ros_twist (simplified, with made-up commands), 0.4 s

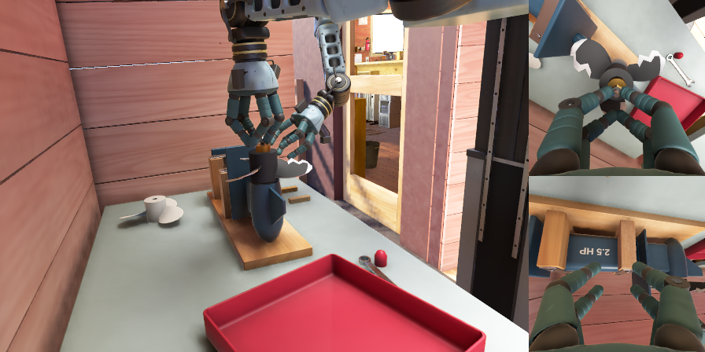R 319 -307 161, 80 17 -57, -21 98 0, 40, tips 19 -28 131, 19 28 131, -19 28 131, -19 -28 131. L 440 -91 235, 0 0 -100, -66 75 0, 6, tips 18 11 131, 19 -12 131, -19 -5 128, -19 5 128. Base. Camera 605 536 355, -26 -92 -29, -96 29 -7

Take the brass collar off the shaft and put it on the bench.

right_twist: {linear: {x: 0.000, y: 0.000, z: 0.000}, angular: {x: 0.00, y: 0.00, z: 0.00}}
right_gripper: {position: 0.041}
right_thumb: {thumb_x: 0.000, thumb_y: 0.000, thumb_z: 0.000}
right_index: {index_x: 0.000, index_y: 0.000, index_z: 0.000}
right_middle: {middle_x: 0.000, middle_y: 0.000, middle_z: 0.000}
right_ring: {ring_x: 0.000, ring_y: 0.000, ring_z: 0.000}
left_twist: {linear: {x: -0.041, y: 0.008, z: -0.002}, angular: {x: 0.02, y: 0.00, z: 2.07}}
left_gripper: {position: 0.000}
left_thumb: {thumb_x: 0.000, thumb_y: 0.000, thumb_z: 0.000}
left_index: {index_x: 0.000, index_y: 0.000, index_z: 0.000}
left_middle: {middle_x: 0.000, middle_y: 0.000, middle_z: 0.000}
left_ring: {ring_x: 0.000, ring_y: 0.000, ring_z: 0.000}
cmd_vel: {linear: {x: 0.000, y: 0.000}, angular: {z: 0.000}}
